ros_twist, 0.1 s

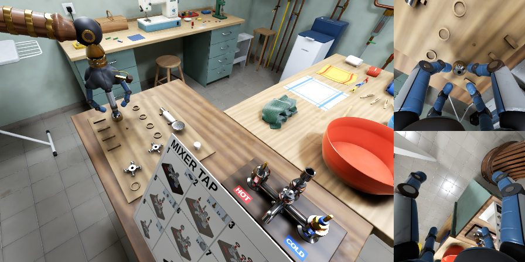R 557 -415 323, 0 0 -100, 0 100 0, 195, tips 0 -110 179, 109 0 179, 0 109 179, -109 0 179. L 395 736 80, 0 0 -100, 8 -100 0, 57, tips 0 38 178, 39 0 179, 0 -38 179, -39 0 179. Base. Camera 439 43 569, 32 62 -71, 91 -41 4

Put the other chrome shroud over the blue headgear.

right_twist: {linear: {x: 0.000, y: 0.000, z: 0.000}, angular: {x: 0.00, y: 0.00, z: 0.00}}
right_gripper: {position: 0.195}
right_thumb: {thumb_x: 0.000, thumb_y: 0.000, thumb_z: 0.000}
right_index: {index_x: 0.000, index_y: 0.000, index_z: 0.000}
right_middle: {middle_x: 0.000, middle_y: 0.000, middle_z: 0.000}
right_ring: {ring_x: 0.000, ring_y: 0.000, ring_z: 0.000}
left_twist: {linear: {x: 0.006, y: -0.008, z: -0.070}, angular: {x: 0.00, y: 0.00, z: 0.00}}
left_gripper: {position: 0.057}
left_thumb: {thumb_x: 0.000, thumb_y: 0.000, thumb_z: 0.000}
left_index: {index_x: 0.000, index_y: 0.000, index_z: 0.000}
left_middle: {middle_x: 0.000, middle_y: 0.000, middle_z: 0.000}
left_ring: {ring_x: 0.000, ring_y: 0.000, ring_z: 0.000}
cmd_vel: {linear: {x: 0.000, y: 0.000}, angular: {z: 0.00}}
